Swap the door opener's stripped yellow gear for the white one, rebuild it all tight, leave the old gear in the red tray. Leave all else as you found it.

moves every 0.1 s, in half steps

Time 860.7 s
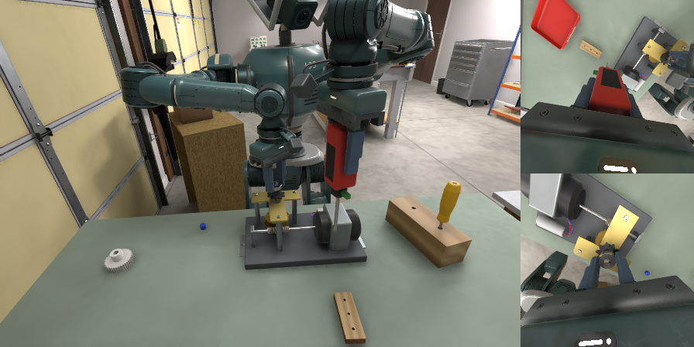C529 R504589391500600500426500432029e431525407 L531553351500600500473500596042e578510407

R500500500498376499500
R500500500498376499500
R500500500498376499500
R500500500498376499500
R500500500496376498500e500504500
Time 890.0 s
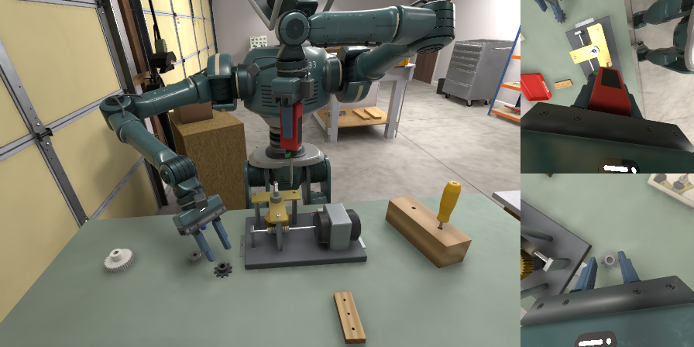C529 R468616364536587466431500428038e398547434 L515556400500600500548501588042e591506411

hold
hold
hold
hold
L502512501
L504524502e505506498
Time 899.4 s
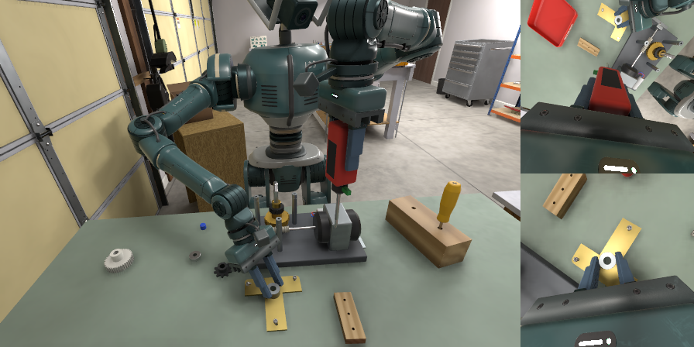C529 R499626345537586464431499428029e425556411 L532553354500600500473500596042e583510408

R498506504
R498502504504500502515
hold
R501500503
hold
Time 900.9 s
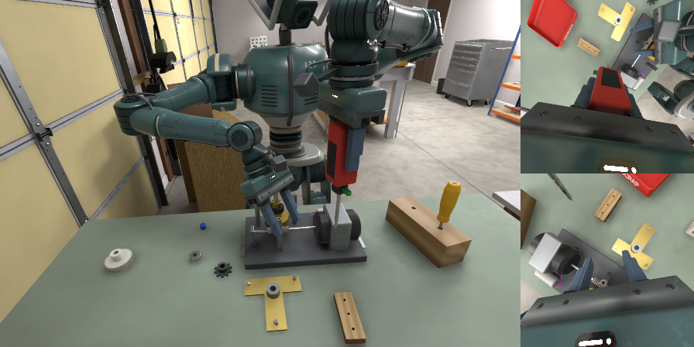C529 R509597363536587465431500428052e420543412 L532553353500600500473500596042e583509408

R506436598
R489446600
R479454595500498500500
R474474577
R474496554
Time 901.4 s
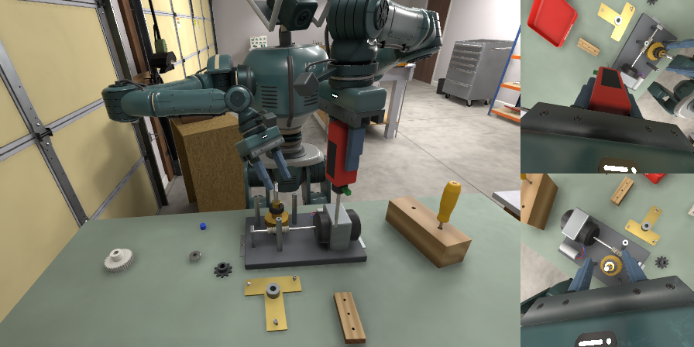C529 R505584388536586465431499428052e412536418 L532553354500600500473500596042e583510408

R485530526
R495560509e497524501
R502578501
R502582501500500500494
R500568500
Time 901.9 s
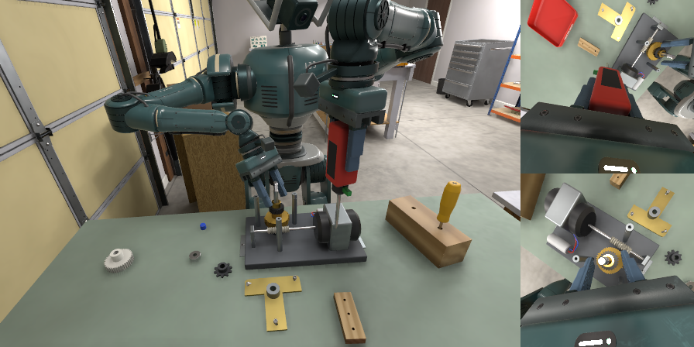C529 R504599390536587465431500428049e410543420 L532553353500600500473500596042e583510408

R500546500
R500524500
hold
hold
R499498502500500500460
R500498500500500500460
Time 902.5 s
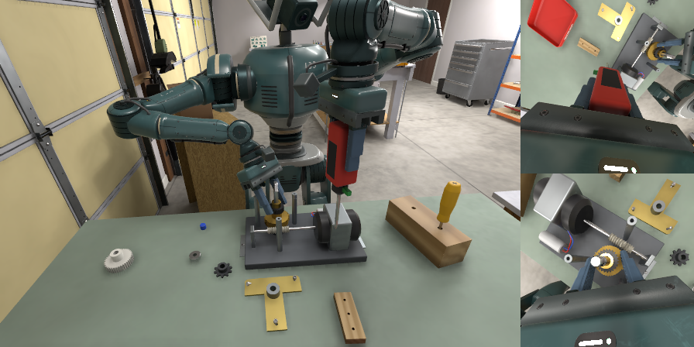C529 R504605391536587465431500428045e411547420 L532553354500600500473500596042e583510408

R500498500500500500460
R500500500500500500490
R500500500500500500490
R500500500500500500490
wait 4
R500480500
R500460500
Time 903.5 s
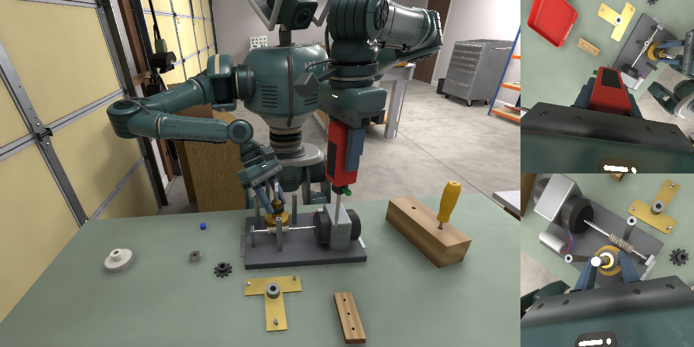C529 R504604391536587466431500427039e411546420 L532553353500600500473500596042e583510408

R497440501e497464501
R499428502e496454500
R500422500
R500424500
R500430500
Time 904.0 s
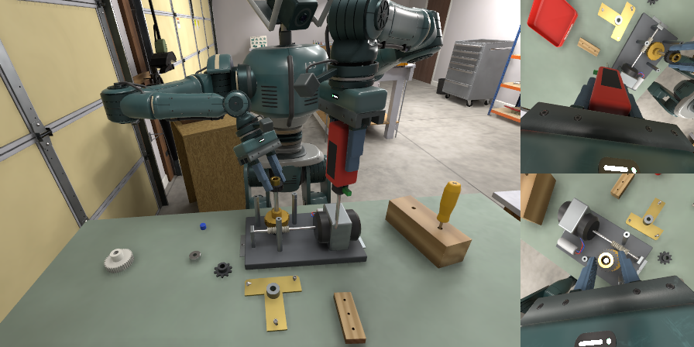C529 R504586390536587465431500428039e410536420 L532553353500600500473500596042e583510408

R497442501
R485464499
R470490501
R448516500
R428536499
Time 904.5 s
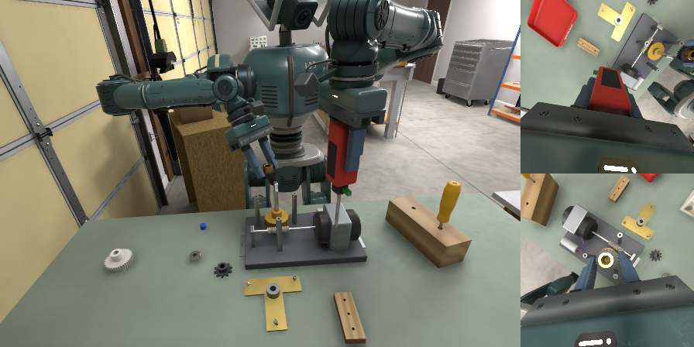C529 R498579390536587465431500428039e405534426 L532553353500600500473500596042e583510408

R420550499e447522574
R420558499
R422564498
R427568498
R433572499
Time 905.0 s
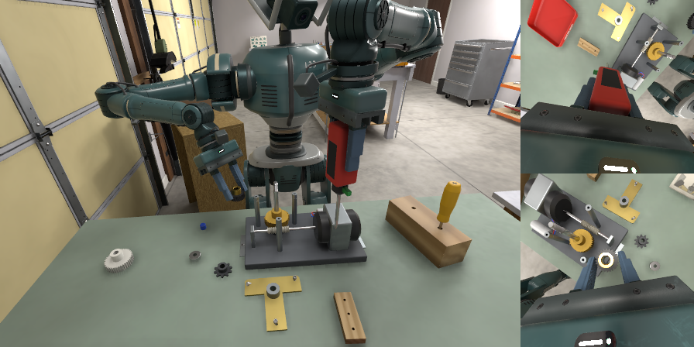C529 R479592390537586466431500428039e392540445 L532553354500600500473500596042e583509408

R439578500
R448582500
R455588500499502502500
R471588499
R485584499
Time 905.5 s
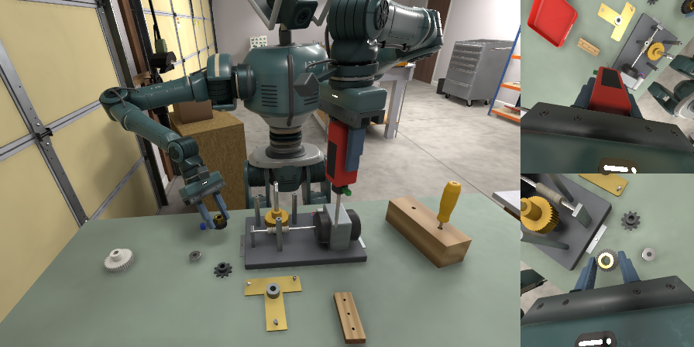C529 R465617390536587465431500428039e389545453 L532553354500600500473500596042e583509408

R496564500
R497542501e505506487
R499528502500500500500
R500520500
hold
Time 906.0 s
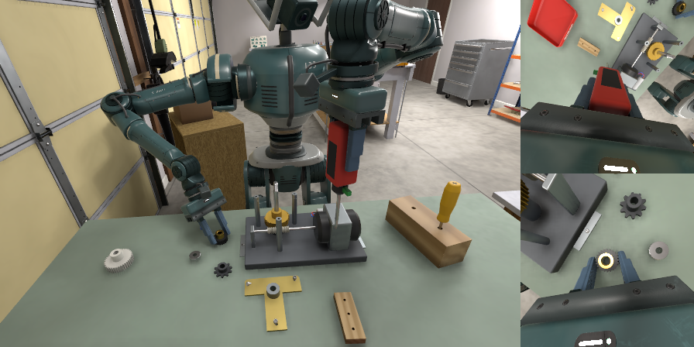C529 R464629390536587465431500428039e391548450 L532553354500600500473500596042e583510408

hold
hold
R500504500
R500506500
R500508500
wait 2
R499504502
R500502500500500500513
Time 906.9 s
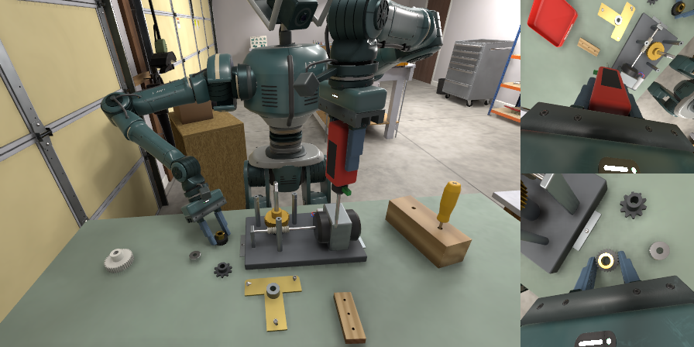C529 R464629390536586465431500428039e391548450 L532553354500600500473500596042e583510408

hold
R500500500
hold
R500494500
R500470500
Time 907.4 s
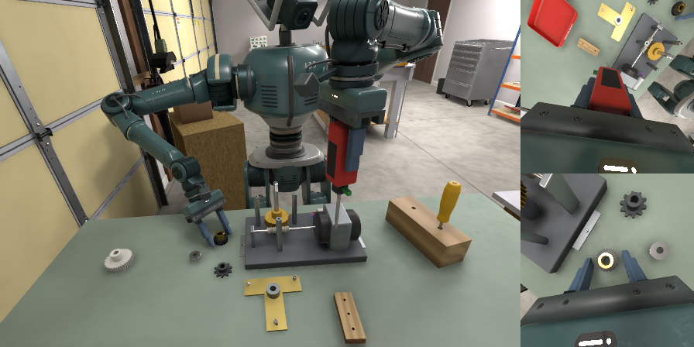C529 R464629390536587465431500428052e390548450 L532553353500600500473500596042e583510408

R502440501500500500490
R506416501
R515404501
R529400501
R546404501
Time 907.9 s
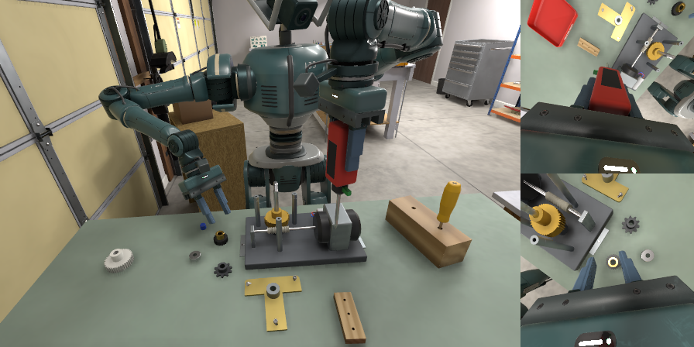C529 R467607390536586465431500428042e389543453 L532553354500600500473500596042e583510408

R563412501
R573420502e526476432
R584428503
R589436501
R594448501
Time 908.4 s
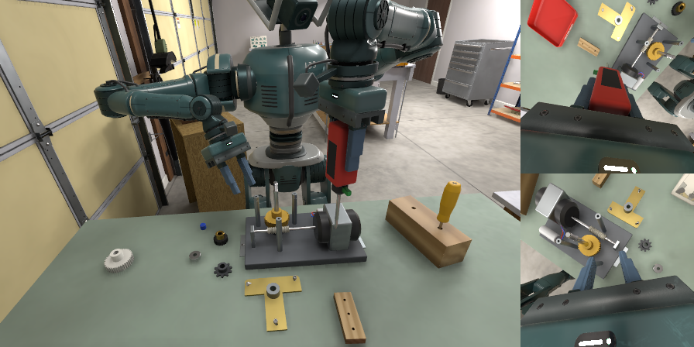C529 R487587390536587465431500428042e397537436 L532553354500600500473500596042e583510408

R594462501
R577488503
R553516502e541498456
R527546500
R507564499
